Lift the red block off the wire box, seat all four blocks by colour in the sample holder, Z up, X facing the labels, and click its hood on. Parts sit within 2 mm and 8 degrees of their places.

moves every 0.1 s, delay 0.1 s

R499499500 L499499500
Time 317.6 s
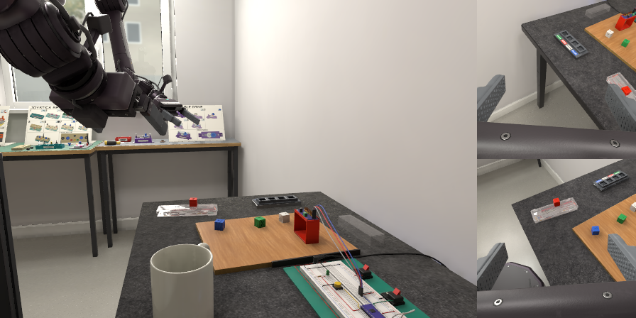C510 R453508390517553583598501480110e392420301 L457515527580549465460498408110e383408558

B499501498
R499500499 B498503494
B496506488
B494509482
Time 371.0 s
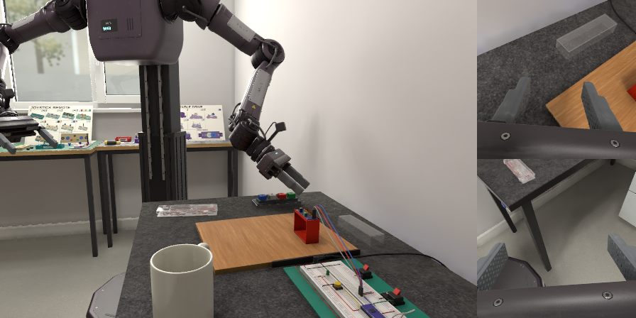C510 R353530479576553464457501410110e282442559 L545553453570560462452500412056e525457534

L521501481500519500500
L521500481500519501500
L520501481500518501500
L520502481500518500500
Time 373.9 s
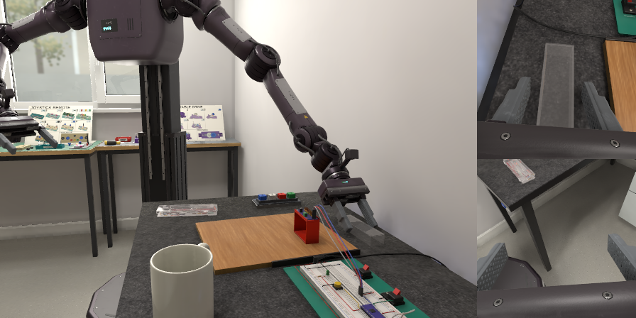C510 R354530479576553464457501410110e282442559 L570568425521562424404500473056e517467511

hold
hold
L499498501500500500460
L499498501500500500464
hold
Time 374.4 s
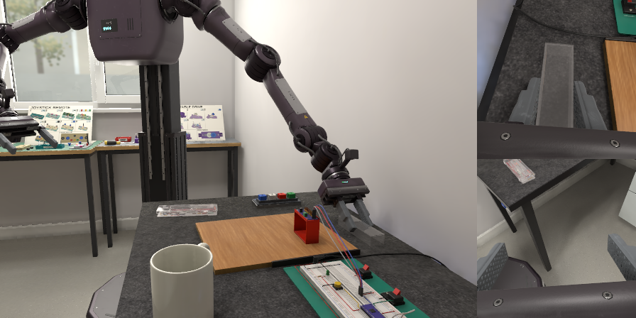C510 R354530479576553464457501410110e282442559 L570568426521562424404500473034e517467511

L500495501
L500491501
L501485501
L500482501
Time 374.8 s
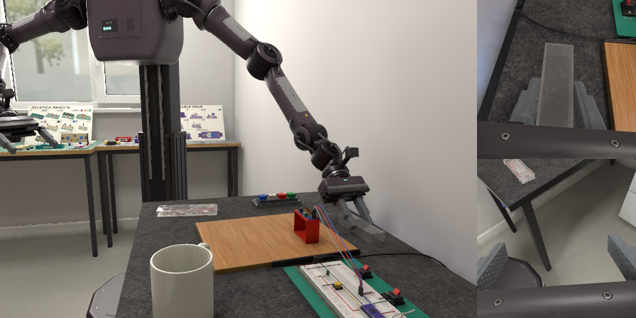C510 R354530479576553464457501410110e282442559 L570567426521562424404500473034e519465513

L499484500
L499489500
L499494501
L499497501
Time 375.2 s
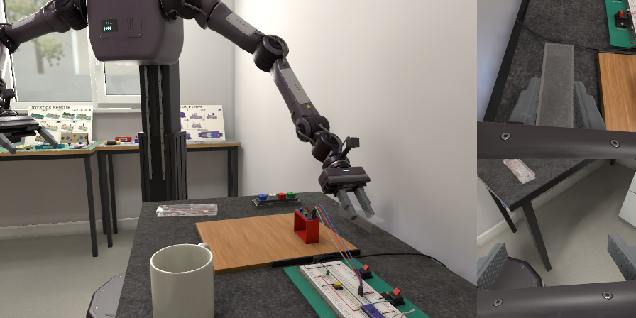C510 R354530479576553464457501410110e282442559 L570561425521562424404500473034e524459516

hold
hold
L498499504499498500500
L495498507499495500500
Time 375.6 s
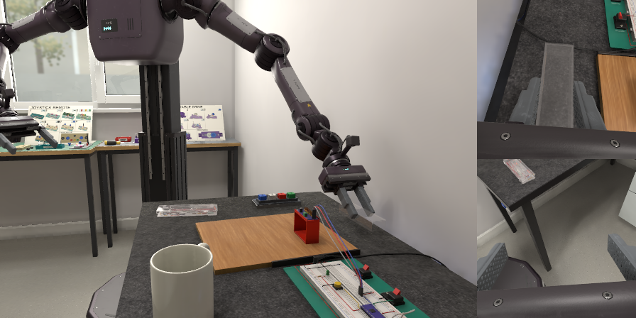C510 R354530479576553464457501410110e282442559 L570560426522562424404500472034e525459517

L492498511500491499500
L489497515500487499500
L486496519500484500500
L485496521500482500500e503495518
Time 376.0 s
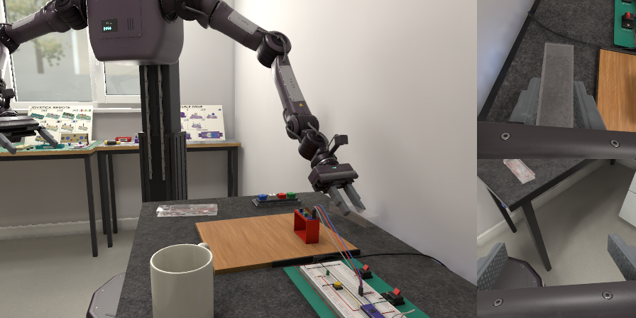C510 R354530479576553464457501410110e282442559 L566560431533562429409500458034e526456521

L484496522500482500500e500499518
L484496523500482500500
L484497523500481500500
L484497523499481500500
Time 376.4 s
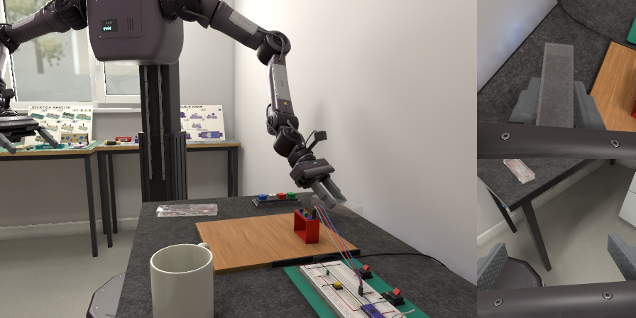C510 R354530479576553464457501410110e282442559 L560558440552562441424500434034e527454528

L483497524500482500500
L483497524500482500500
L483497523500481500500
L483497523500481500500
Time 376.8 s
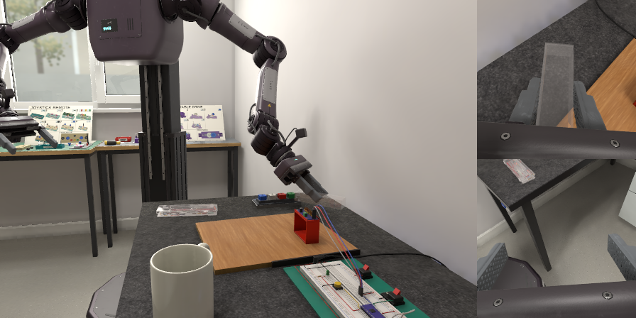C510 R354530479576553464457501410110e282442559 L551557452567562460449500414034e524459535

L483497523500481499500
L483498524500481499500
L483497524500482500500
L482497524500482500500
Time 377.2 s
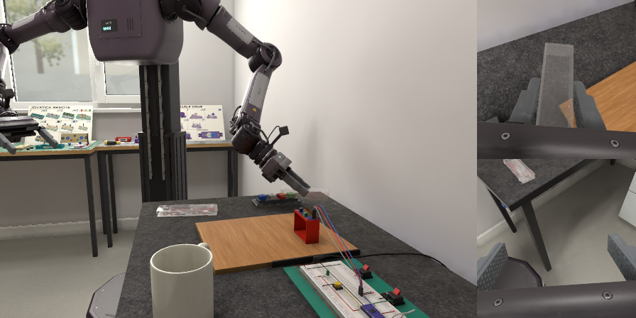C510 R353530479576553464457501410110e282442559 L544556461576562478472500404034e521463535

L482497525500481500500
L482497524500481500500
L482497524500481500500
L482498523500482500500
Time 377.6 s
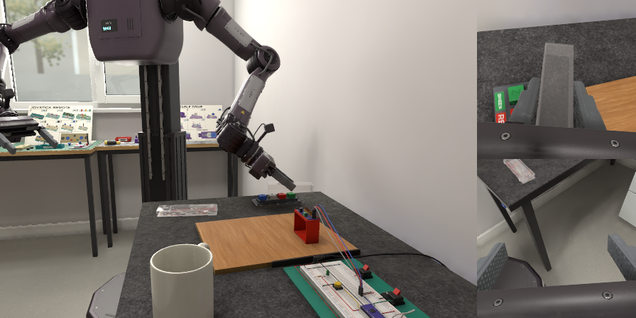C510 R353530479576553464457501410110e282442559 L535555473578562503504499400034e519466531

L483501521500483500500
L486505518500486500500
L492510512501491500500
L497511506
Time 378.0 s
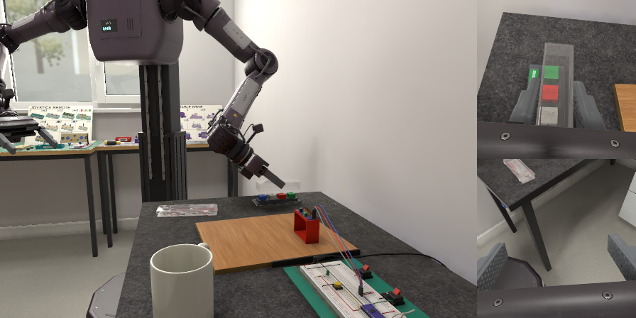C510 R353530479576553464457501410110e282442559 L529557480576562518523500403034e517468529

L499507502
hold
hold
hold
L500501500
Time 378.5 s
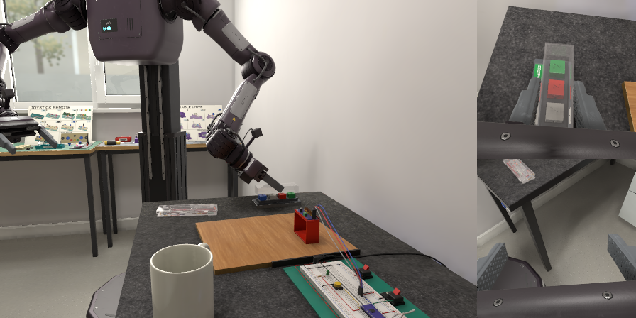C510 R353530479576553464457501410110e282442559 L529559480576562519525500403034e515471529

L500503500
L501504501
L501504501
L500504500
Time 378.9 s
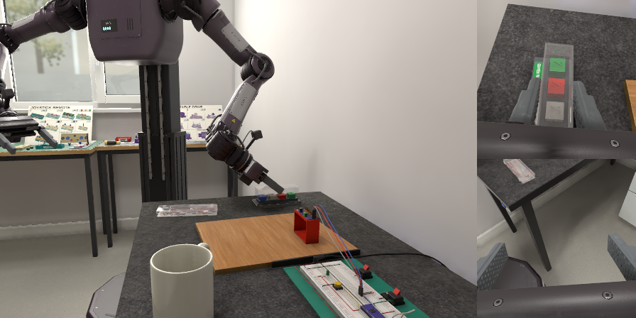C510 R353530479576553464457501410110e282442559 L529561480576562519525500403034e514472529

L500505500499500500500
L500505501
L500504501
L500504501
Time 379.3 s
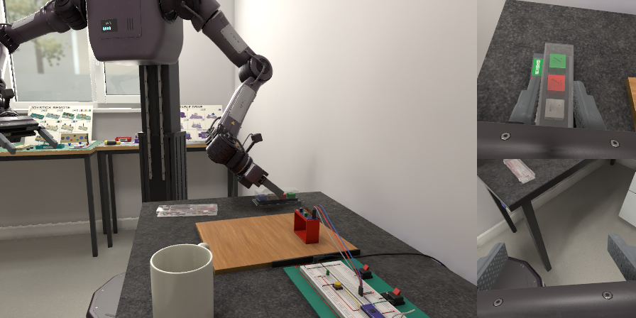C510 R353530479576553464457501410110e282442559 L529563480576562519525500403034e513473529

L501505501
L501506501
L501508501
L501509501
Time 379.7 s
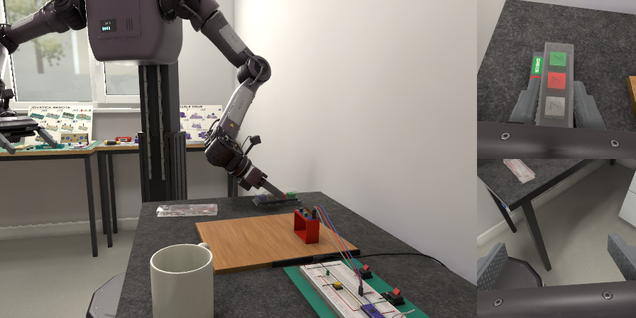C510 R353530479577553464457501410110e282442559 L529564480578560519525499403034e512474527

L501509501
hold
L502501500500500501500
L502501501
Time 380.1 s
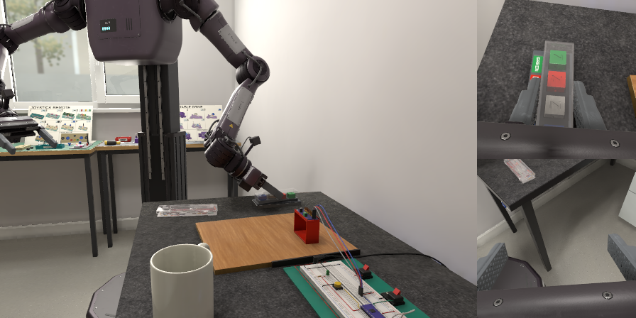C510 R353530479577553464457501410110e282442559 L529564480577560519525499403034e511474527

hold
hold
hold
hold
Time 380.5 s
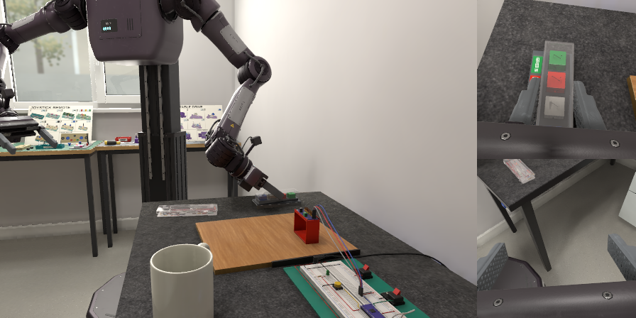C510 R353530479576553464457501410110e282442559 L529564480577561519525499403034e512474528

L500503502500500502500
L500505501
L500505501
L499506501
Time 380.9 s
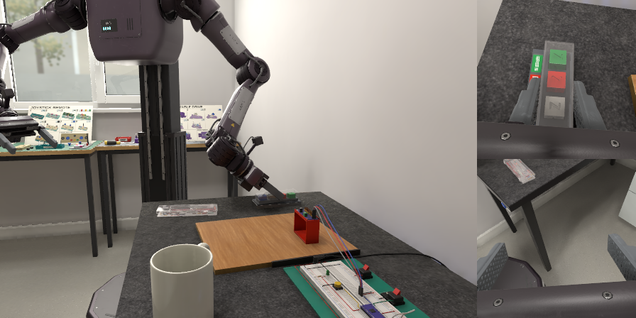C510 R353530479576553464457501410110e282442559 L529565480575563519525500403034e511474530

L499508501
L499508501
L499508500
hold
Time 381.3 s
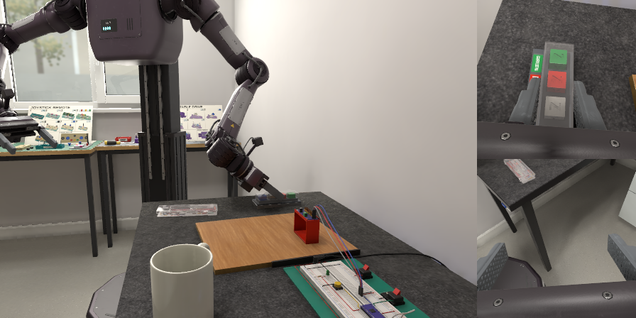C510 R353530479577553464457501410110e282442559 L529565480576562520525500403034e510475529

hold
hold
L499505501
L499503501
L500501501
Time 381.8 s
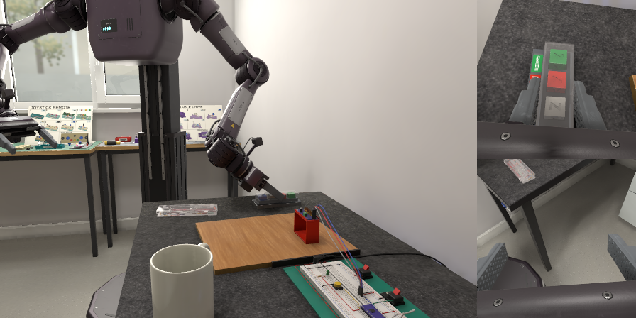C510 R353530479576553464457501410110e282442559 L529565480576562519525500403034e511475529

L500499501
hold
hold
hold
hold
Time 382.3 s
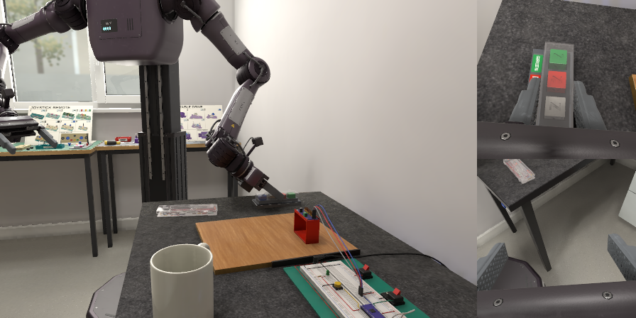C510 R353530479576553464457501410110e282442559 L529565480576562519525500403034e511475529

L500500500500500500513
hold
hold
hold
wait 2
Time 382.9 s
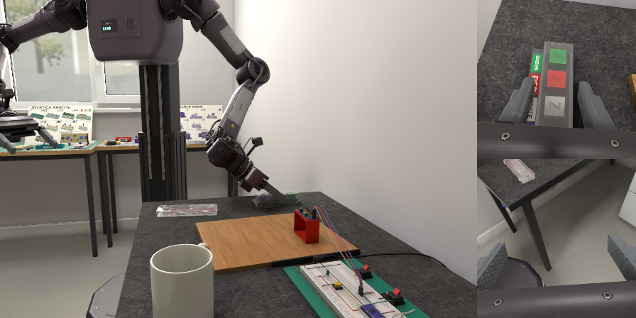C510 R353530479576553464457501410110e282442559 L529565480576562519525500403047e511475529

hold
L500496502
L500490501
L499482501
L497474500
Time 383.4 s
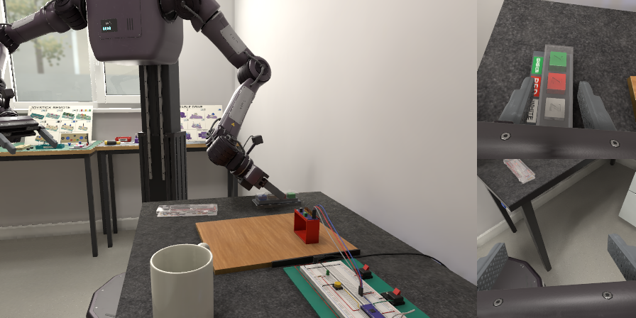C510 R353530479576553464457501410110e282442559 L529562480576562519525500403047e514472529

L488469497
L480468495
L478471495
L481476496
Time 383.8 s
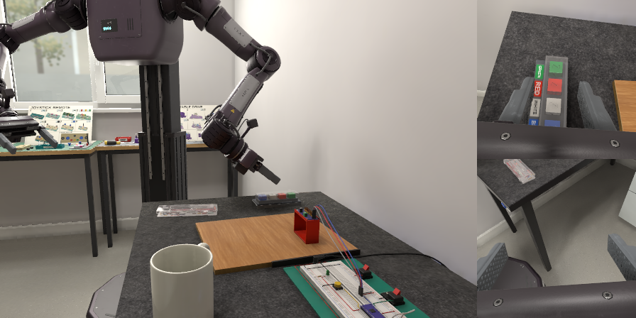C510 R353530479576553464457501410110e282442559 L523549478576563519525499403047e521464523

L487484497
L492490499
hold
L500499500
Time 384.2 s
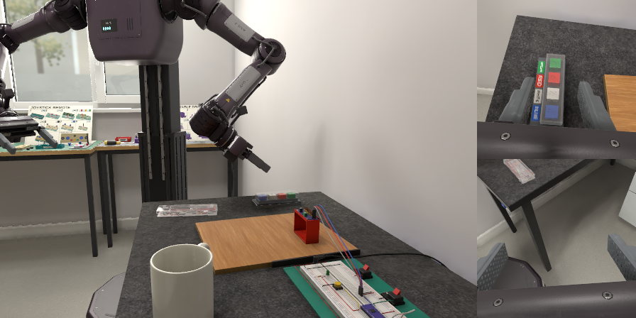C510 R353530479576553464457501410110e282442559 L518543477576562519525500403047e523462520

hold
hold
hold
hold
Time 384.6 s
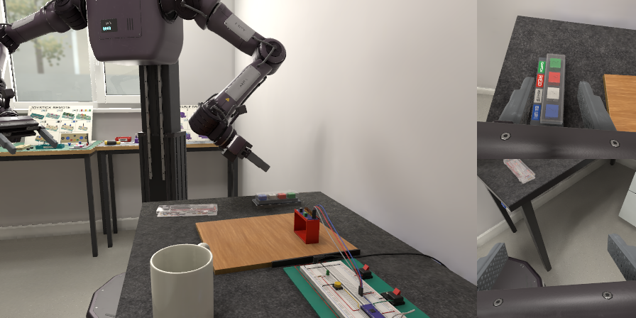C510 R353530479576553464457501410110e282442559 L518543477576562519525500403047e523462520

hold
hold
hold
hold
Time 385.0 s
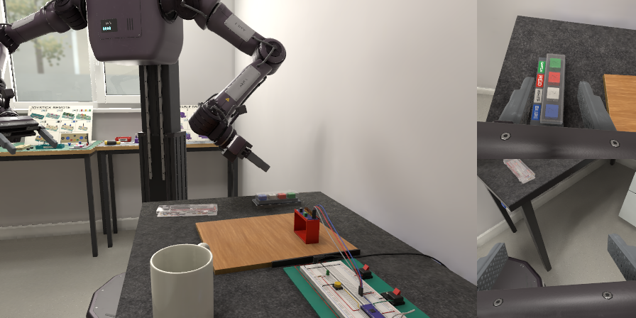C510 R353530479576553464457501410110e282442559 L518543477576562519525500403047e523462520

hold
hold
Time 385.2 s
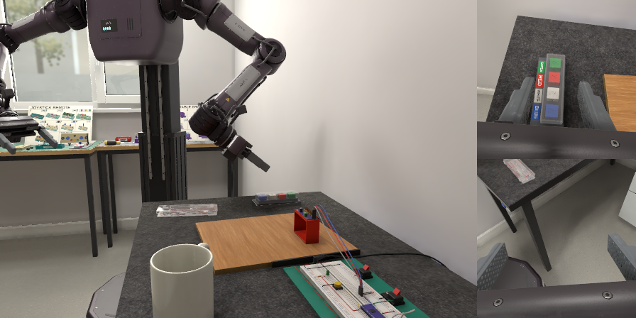C510 R353530479576553464457501410110e282442559 L518543477576562519525500403047e523462520

hold
hold
hold
L500499501
hold
hold
hold
hold
hold
hold
hold
L500500501
done
